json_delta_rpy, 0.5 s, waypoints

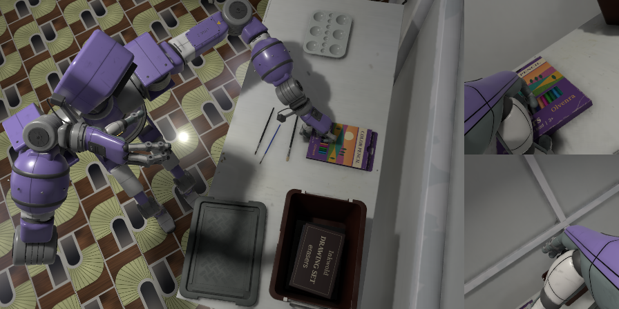R 358 67 498, 5 92 -40, 100 -1 9, 96, tips 15 -12 123, 21 106 124, 4 106 125, -13 107 122. L 452 520 2, 12 -8 -99, -87 -49 -7, 30, tips 16 -16 107, 16 -78 107, 6 -44 74, -10 -40 66. Camera 834 21 1265, -38 17 -91, 60 79 -10

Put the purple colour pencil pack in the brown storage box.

{"right": {"position": {"x": 0.4, "y": 0.4, "z": -0.4}}, "left": {"position": {"x": -0.7, "y": -0.2, "z": -4.5}, "rotation": {"roll": 0.0, "pitch": 0.3, "yaw": 0.0}, "grip": 0.24, "thumb": {"thumb_x": 0.5, "thumb_y": -5.3, "thumb_z": -0.8}, "index": {"index_x": 0.1, "index_y": 4.3, "index_z": 0.6}, "middle": {"middle_x": 0.0, "middle_y": 0.0, "middle_z": 0.1}, "ring": {"ring_x": 0.0, "ring_y": -0.2, "ring_z": 0.6}}}
